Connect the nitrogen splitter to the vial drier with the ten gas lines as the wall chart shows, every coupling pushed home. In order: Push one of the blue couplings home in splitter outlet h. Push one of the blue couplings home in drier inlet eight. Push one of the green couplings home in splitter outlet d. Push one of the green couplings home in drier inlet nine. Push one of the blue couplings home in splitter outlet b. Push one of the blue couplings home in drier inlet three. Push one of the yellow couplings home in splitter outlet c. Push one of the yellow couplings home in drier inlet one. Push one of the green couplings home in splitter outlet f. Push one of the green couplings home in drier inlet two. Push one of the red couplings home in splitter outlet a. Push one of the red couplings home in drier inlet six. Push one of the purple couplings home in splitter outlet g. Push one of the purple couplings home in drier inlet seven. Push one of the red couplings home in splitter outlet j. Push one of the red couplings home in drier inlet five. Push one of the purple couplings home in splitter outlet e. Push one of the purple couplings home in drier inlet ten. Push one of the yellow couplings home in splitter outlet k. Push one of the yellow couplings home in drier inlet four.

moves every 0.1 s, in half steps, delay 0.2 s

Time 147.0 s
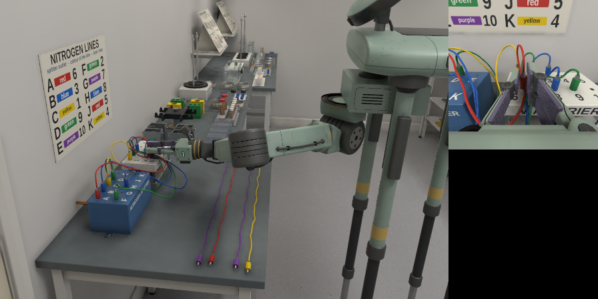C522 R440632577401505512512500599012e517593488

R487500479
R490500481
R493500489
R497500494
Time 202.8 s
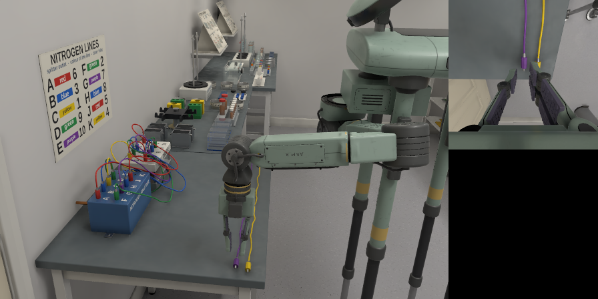C522 R510651467499600495599500487022e599578456

R504550516
R502532502
R500518500
R500508500
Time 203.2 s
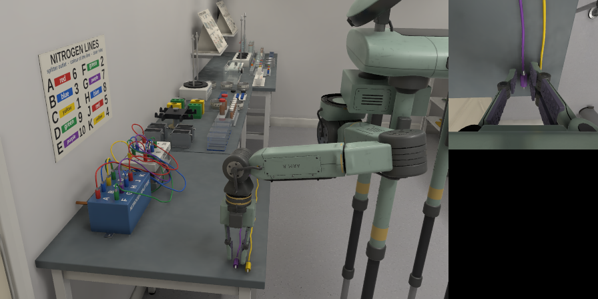C522 R511661471499600495599500483022e598582454

R500506500500500500478
hold
hold
hold
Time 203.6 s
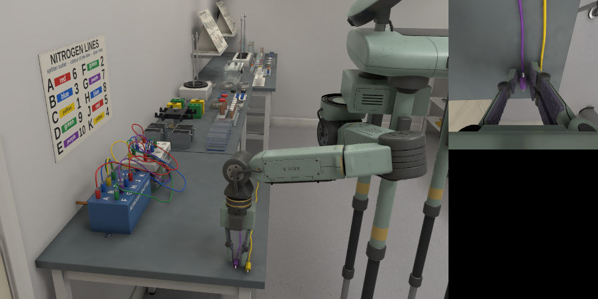C522 R511662471500600495599500483017e598582454

hold
hold
hold
hold
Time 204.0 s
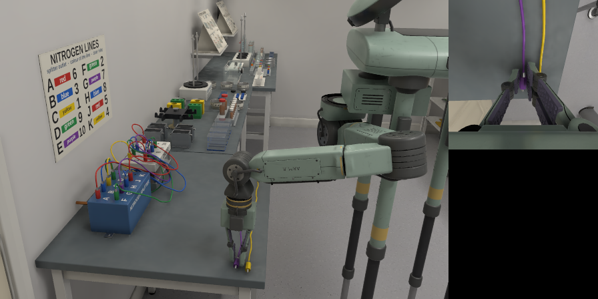C522 R511662471500600495599500483012e598582454

hold
hold
R496502500
R496486500502496500500
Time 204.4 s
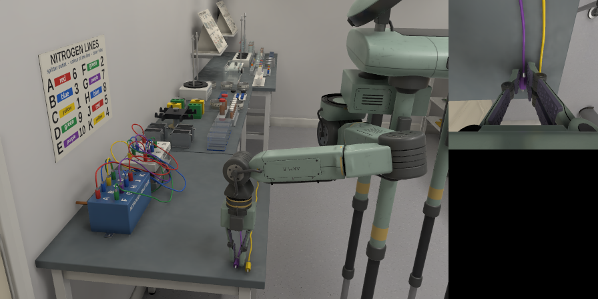C522 R511662471500600495599500483012e598582454

R494464501504492502500
R494438503512484501500
R491422505520476500500
R476416515528470501500
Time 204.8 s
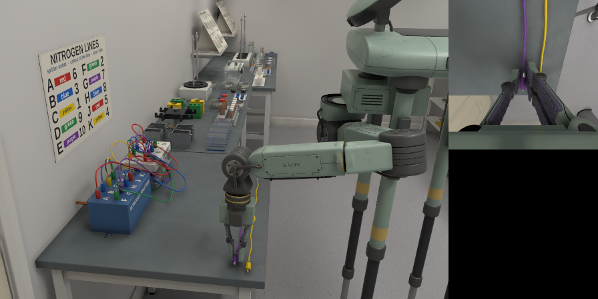C522 R510655472499600499599501489012e598580455

R461420531535468504500
R442434553541474507500
R426446571546478511500
R417458580544482515500
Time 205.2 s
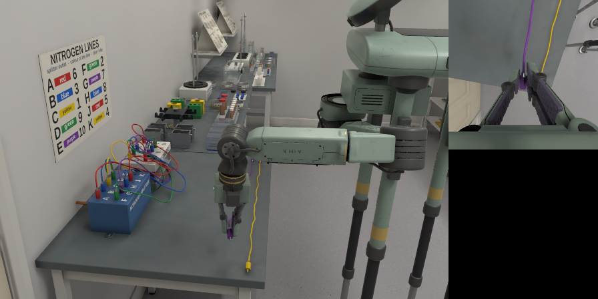C522 R502638478495597523599503511012e595580455

R412462587544484517500
R410462591547484519500
R409460594549484518500e453554494
R408460592549484518500e451558496
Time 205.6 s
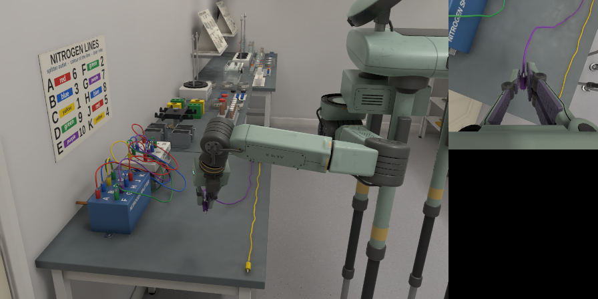C522 R484629496481584551597507525012e585589453

R408460590547484519500e450560500
R408462590547484519500e448564502
R410462589547484519500e445568509
R406458592549484518500e445570513
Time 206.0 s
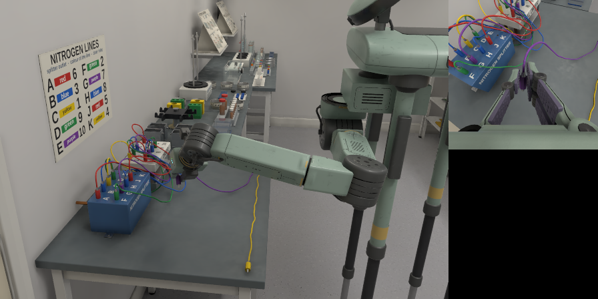C522 R465621515466559573592507538012e574601453

R408460590549482518500
R411464583545478519500
R414470575537472520500
R420482558526464517500
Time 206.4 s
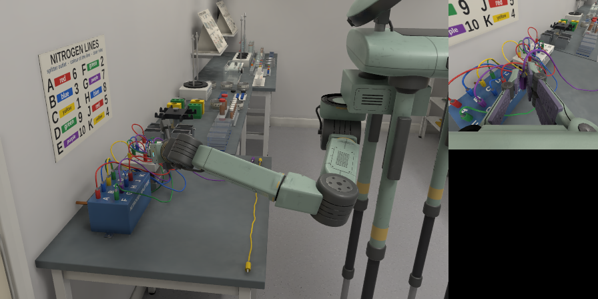C522 R446612534450527583586502551012e561615457

R427492545520458514500
R437500532511456511500
R449504528507458509500
R456508523505458509500e453312532
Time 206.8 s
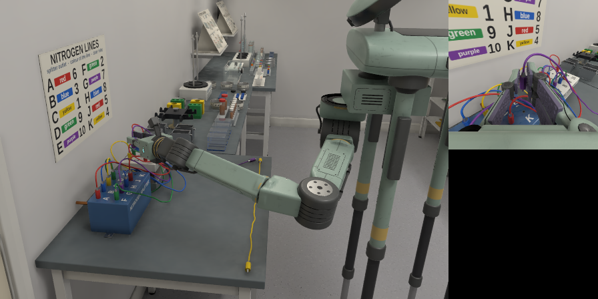C522 R430610544427509568568500573012e554610459

R460518517505452507500e433320564
R462530505502448504500e428368575
R474544499500446500500e429434567
R487556495498450498500e439500544
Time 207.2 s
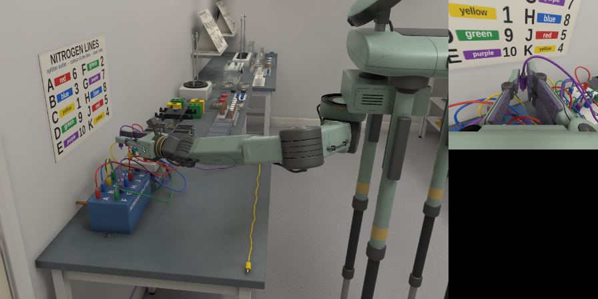C522 R421613549409503542542499591012e541577469

R498566496496462497500e451532526
R502564498498474496500
R502552500498486498500
R502536500
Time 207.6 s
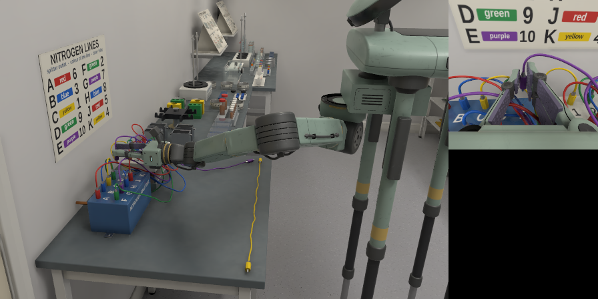C522 R420625548401505514514500599012e531581476

R500520498
hold
hold
hold
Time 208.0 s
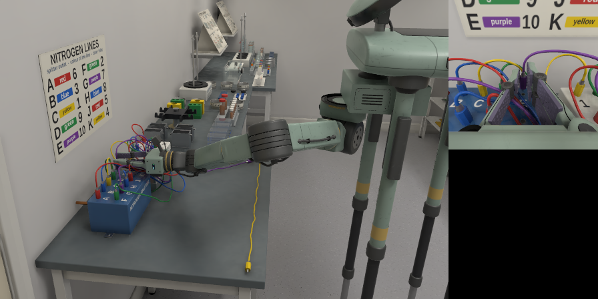C522 R420630548401505512512500599012e529584477

R502506500
R504512500
R502518500
R500520500
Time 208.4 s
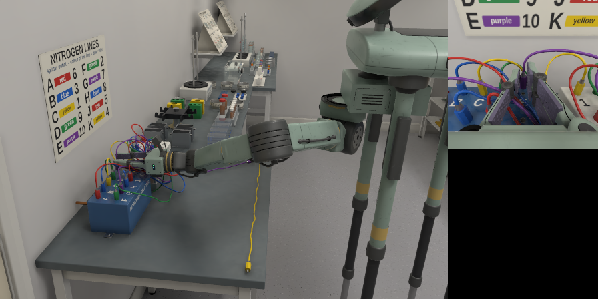C522 R420631548401505512512501599012e529585477

R500526500
R500534500
R500546500502500496500
R500554500
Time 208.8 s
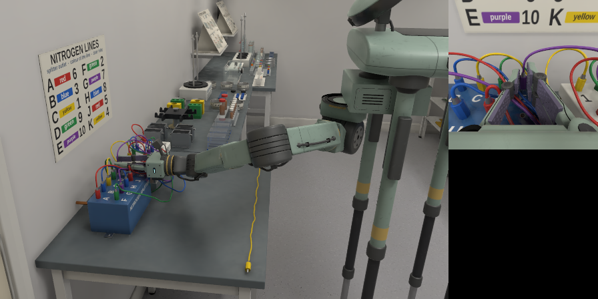C522 R420633548401503512512501599012e528589477

R500550500
R500544500
R500526500
R500508500
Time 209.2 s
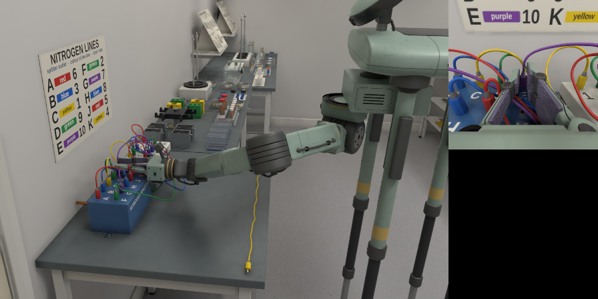C522 R420634548401501512512500599012e527592476

R500502500
R500498500
hold
hold
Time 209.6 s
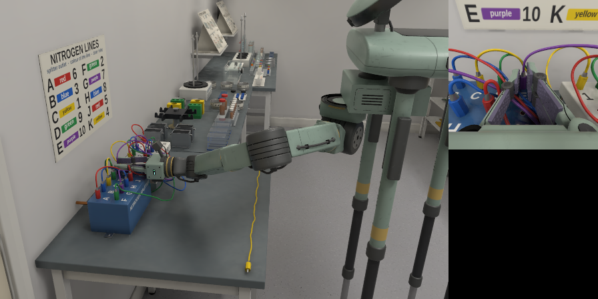C522 R420634548401505512512500599012e528589476

R502498500500500500510
hold
hold
hold
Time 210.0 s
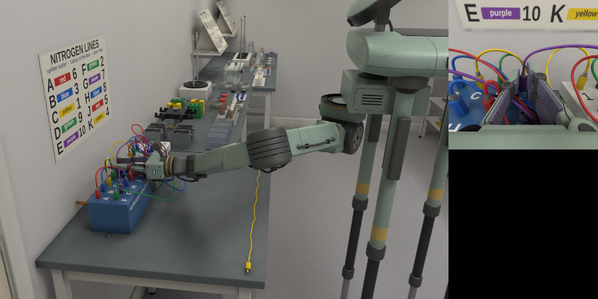C522 R420634548401505512512500599016e528588476

hold
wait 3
R514498498
R532494496
R552484494e528472483
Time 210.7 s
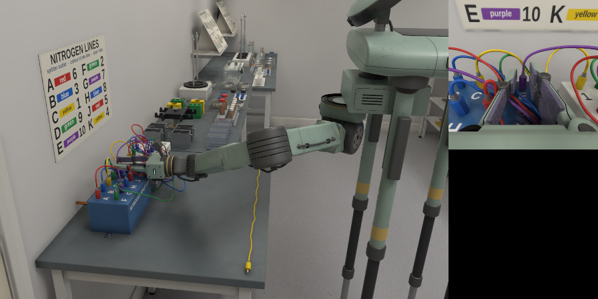C522 R420634548401505512512500599022e529588476

R566474494500500498500
R579464505499496494500
R585460520501492488500e531456490
R588464542503486477500e510472503
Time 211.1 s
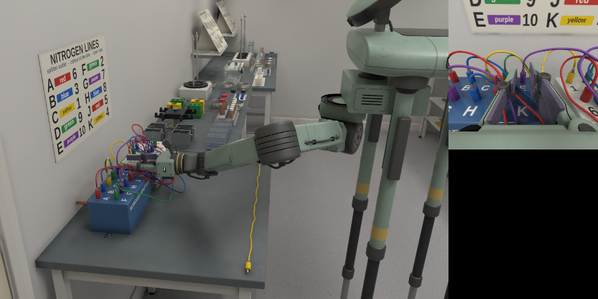C522 R432630547401506512512500599022e536580472

R590474562504480467500e478490521
R590484578503474461500e441512541
R593492586505472457500e416514569
R591496586505472455500
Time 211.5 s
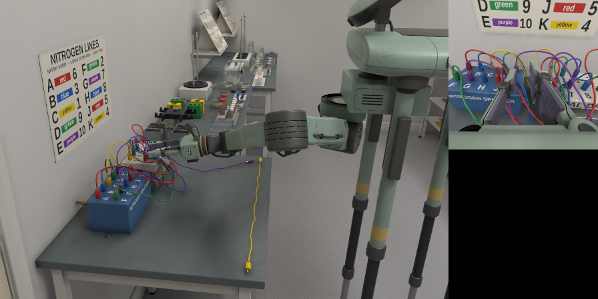C522 R451623556403524501500497600022e533577476

R591494586503474455500e415476613
R593498590505474455500e422476622
R591502590507476457500e440468618
R591510588511480458500e455474608
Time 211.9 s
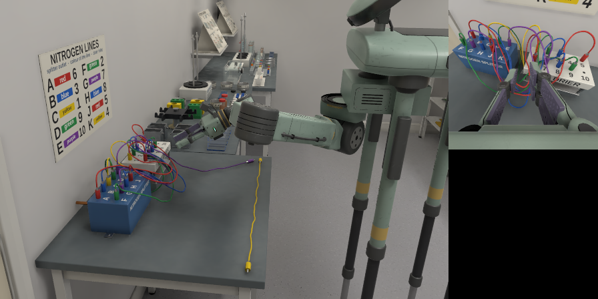C522 R471622573417554484479498598022e516574497

R593516590513484458500e463484597
R591524590515488458500e474486586
R589526588517490460500e479496579
R591524588520490461500e477516573
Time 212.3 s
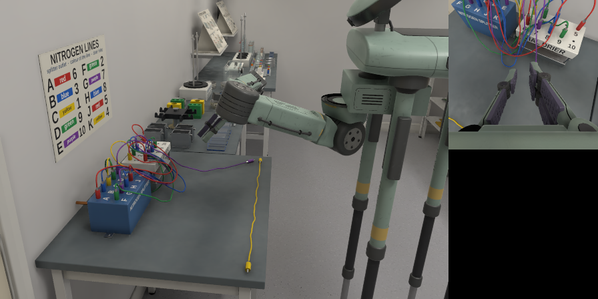C522 R491624592439577479466499594022e508570518

R591526588519490459500
R591528590517490458500
R594530591519490457500
R582534581518490462500e482548554
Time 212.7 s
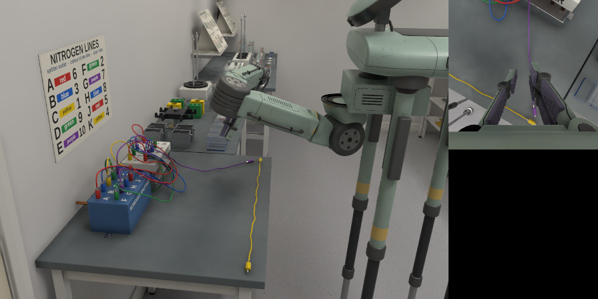C522 R510630609465593486459498591022e503575534

R568542566518490464500e486552538
R548554545515492470500e485562512
R527562525513494476500e489564495
R514562512512496480500e491560479
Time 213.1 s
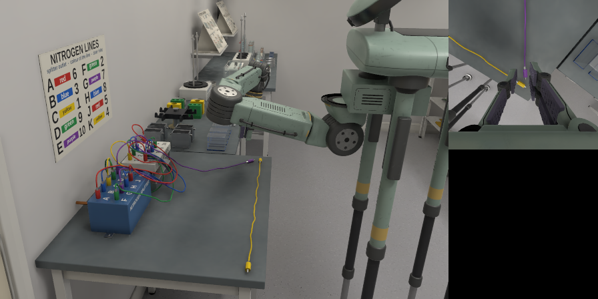C522 R526637625492600495452500588022e500586543

R504550503510496485500e495550474
R502530502
hold
R500500500
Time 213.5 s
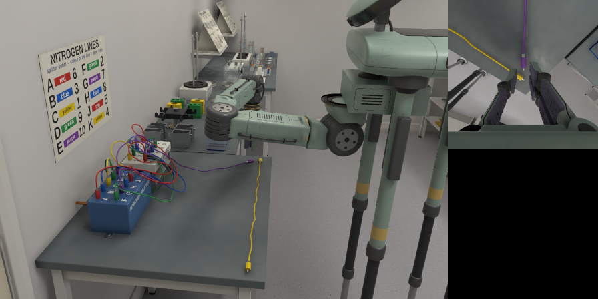C522 R529649627505600502449500586022e499596539

hold
R496504498
R485528492
R472552483
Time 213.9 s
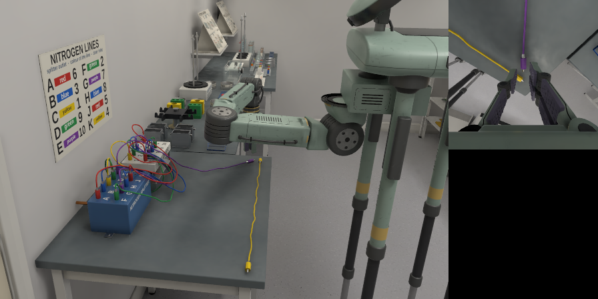C522 R529650627505600503449500586022e499597539

R478558487
R491546493e499520490
R500528500e500508498
R500514500
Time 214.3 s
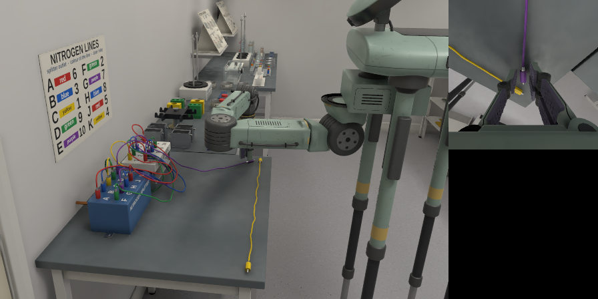C522 R525659624505600503449500586022e499602535

R500506500
hold
hold
R500504500500498500478
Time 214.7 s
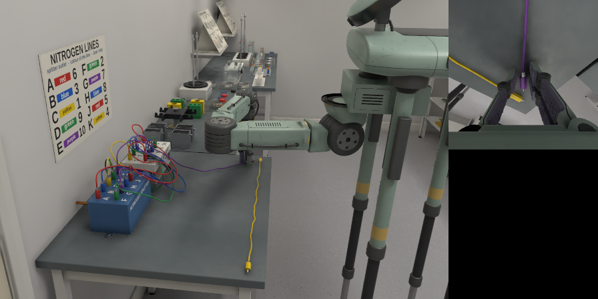C522 R525662625504600503449500586022e499603535

hold
hold
hold
hold
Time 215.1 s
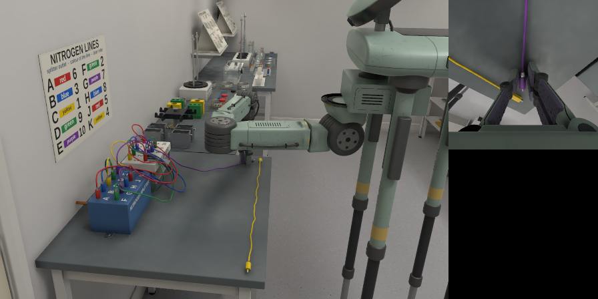C522 R524662625504600503449499586013e499603535

hold
hold
hold
hold
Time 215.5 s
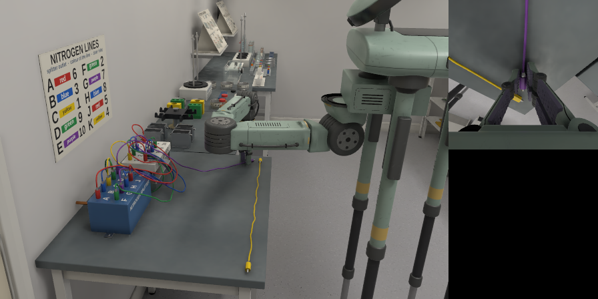C522 R524662625504600503449499586012e499603535

hold
R498484496496500500500
R495460495495500505500
R485432494492500513500
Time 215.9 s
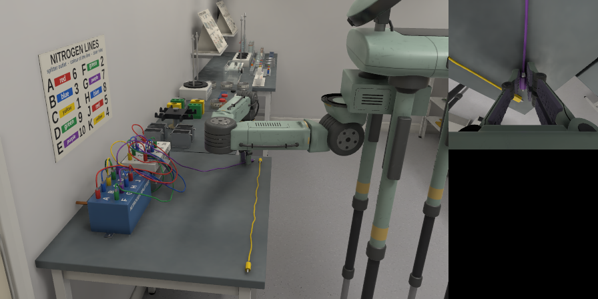C522 R524661624504600502449500586012e499602536

R473414489486500522500e504422520
R450408484482500532500e511404525
R429414478478502539500e517406522
R411424477477506543500e518418514
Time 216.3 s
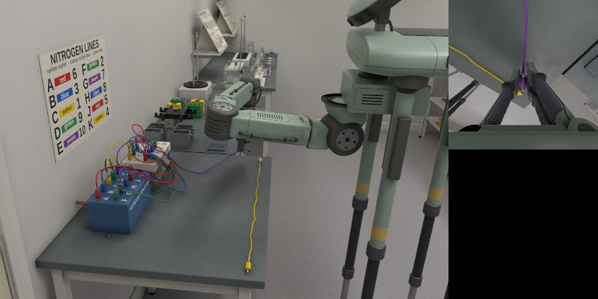C522 R518644622488599494449499586012e500587539

R398432476477510545500e519430508
R390436475477510545500e521436504
R386436473477510547500e522440499
R382436472476512549500e524444499
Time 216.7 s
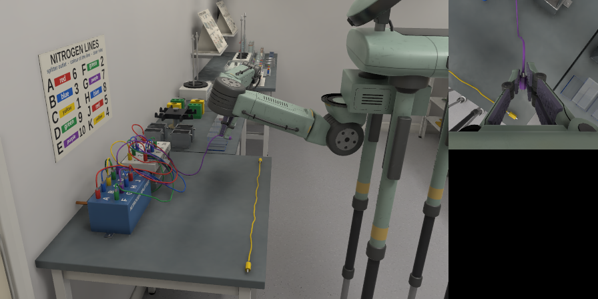C522 R497629617458589480454498589012e504572541

R382436472476512549500e524450497
R384440476478514549500e519462494
R391446481480516549500e506488485
R404462487483522546500e495512476
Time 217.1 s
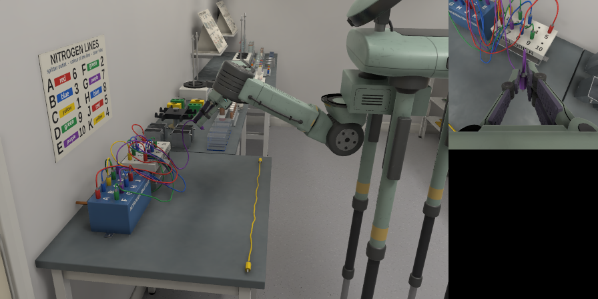C522 R473616612429565472462499593012e509561540

R415478496487528544500e488530463
R426494503491534543500e482546452
R434504508495538541500e481560444
R443512509494538537500e487556441
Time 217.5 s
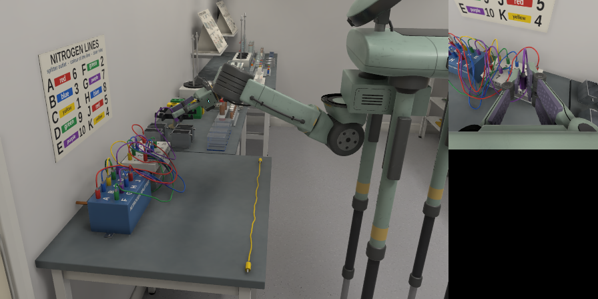C522 R454610611408536482480498598012e506567534

R451518508496536533500e495542454
R463536509497530529500
R475554507499524522500
R486568504498516514500
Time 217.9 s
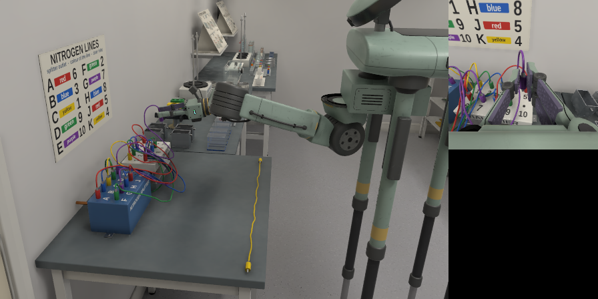C522 R444613613401512505504499600012e504576525

R496570500499508506500
R500562502500504502500
R500548502
R500526500
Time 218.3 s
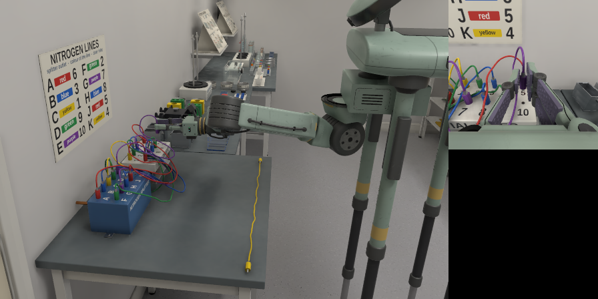C522 R442627613401505512512500599012e502584524

hold
hold
hold
R502508500
R502516500
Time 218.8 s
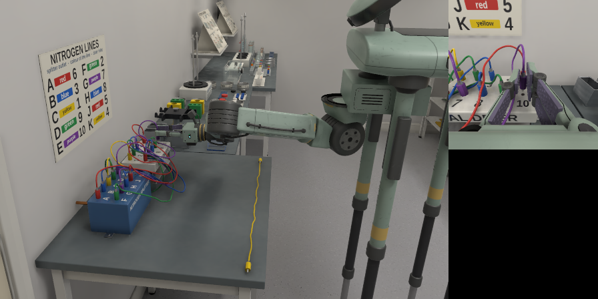C522 R442630613401505512512500599012e502586525

R502520500
R500518500
R500524500e497510508
R500534500e497512508
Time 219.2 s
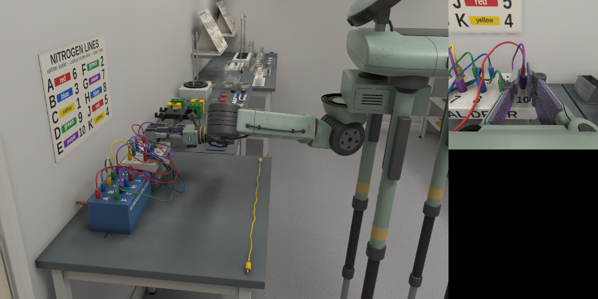C522 R442632613401504512512500599012e501589525

R500546500
R498556500
R498558500
R498548500
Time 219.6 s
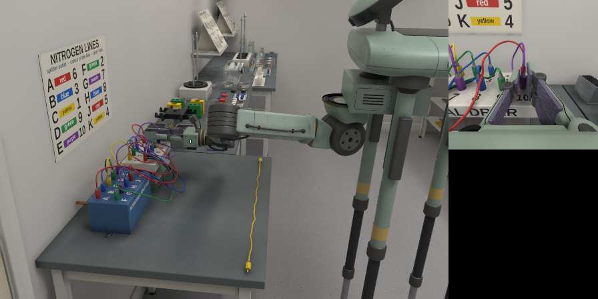C522 R442634613401500512512499599012e501591527

R500526500
R500508500
R500500500
R502498500
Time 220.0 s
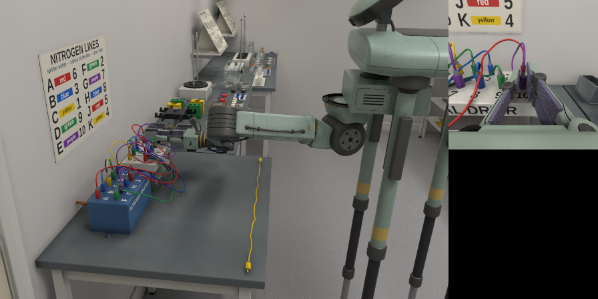C522 R442635613401501512512500599011e501590526

R502496500
hold
hold
R500500500500500500500
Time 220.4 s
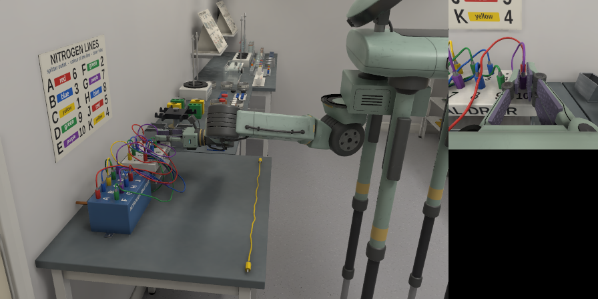C522 R442634613401505512512500599011e501589526

hold
hold
hold
R500500500500500500510
hold
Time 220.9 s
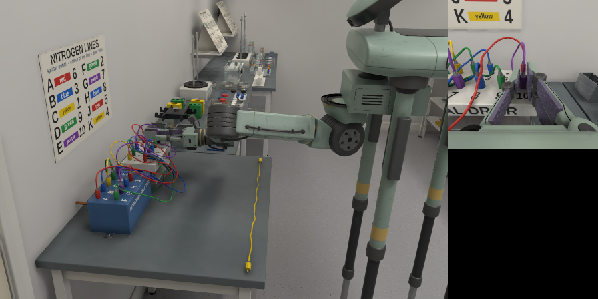C522 R442634613401505512512500599011e501589526

hold
hold
hold
hold
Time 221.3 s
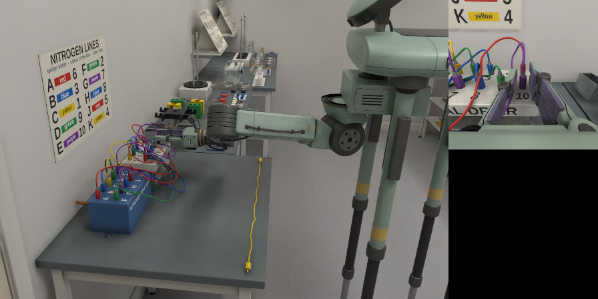C522 R442634613401505512512500599022e501589526

R518496498
R538492495
R556480493
R563470488500502498500
R565462474498506498500
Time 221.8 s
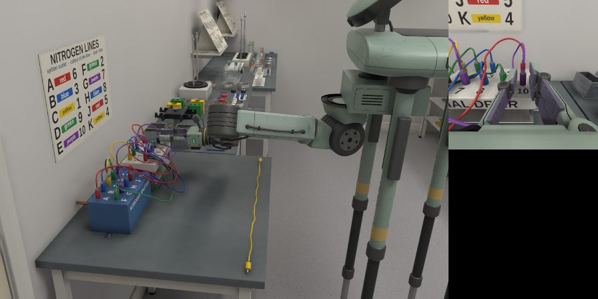C522 R449632612401505513513500599022e501588524

R563460452498512496500
R545466424495522495500e559432390
R528476402495530491500e597418351
R515486393495534489500e628422342
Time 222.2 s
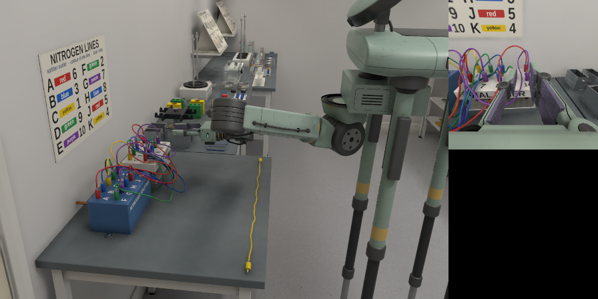C522 R461625602403508522522501598022e508578509

R511492388493536489500
R511494388493538489500
R510498386493538489500e682492371
R510498384492538487500e679540384
